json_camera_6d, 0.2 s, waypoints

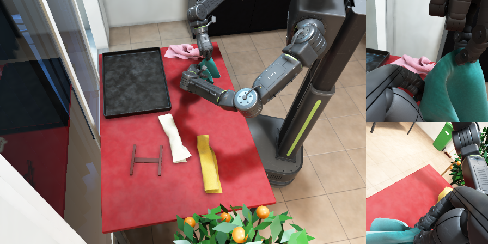R 116 -301 1392, 7 62 78, 32 72 -61, 0, tips 12 29 106, 20 40 105, 7 43 107, -9 36 47, -18 35 43. L 95 -241 1453, 65 6 76, 52 69 -50, 37, tips 13 -12 105, 20 -63 105, 5 -61 105, -8 -33 55, -18 -33 50. Base. Camera 1161, 1 -59 -81
{"right": {"position": [0.116, -0.301, 1.392], "rotation": [0.944, -0.293, 0.153, 0.323, 0.724, -0.609], "gripper": 0.000, "thumb": [0.012, 0.029, 0.106], "index": [0.020, 0.040, 0.105], "middle": [0.007, 0.043, 0.107], "ring": [-0.009, 0.036, 0.047], "little": [-0.018, 0.035, 0.043]}, "left": {"position": [0.095, -0.241, 1.453], "rotation": [0.556, -0.717, -0.421, 0.515, 0.694, -0.502], "gripper": 0.037, "thumb": [0.013, -0.012, 0.105], "index": [0.020, -0.063, 0.105], "middle": [0.005, -0.061, 0.105], "ring": [-0.008, -0.033, 0.055], "little": [-0.018, -0.033, 0.050]}, "base": [0.000, 0.000, 0.000]}

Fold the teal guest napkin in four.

{"right": {"position": [0.116, -0.301, 1.392], "rotation": [0.944, -0.293, 0.153, 0.323, 0.724, -0.609], "gripper": 0.000, "thumb": [0.014, 0.047, 0.100], "index": [0.019, 0.037, 0.103], "middle": [0.005, 0.034, 0.103], "ring": [-0.009, 0.036, 0.047], "little": [-0.018, 0.034, 0.043]}, "left": {"position": [0.095, -0.241, 1.453], "rotation": [0.556, -0.717, -0.421, 0.515, 0.695, -0.502], "gripper": 0.028, "thumb": [0.013, -0.017, 0.105], "index": [0.020, -0.058, 0.105], "middle": [0.005, -0.056, 0.105], "ring": [-0.008, -0.033, 0.056], "little": [-0.018, -0.033, 0.050]}, "base": [0.000, 0.000, 0.000]}
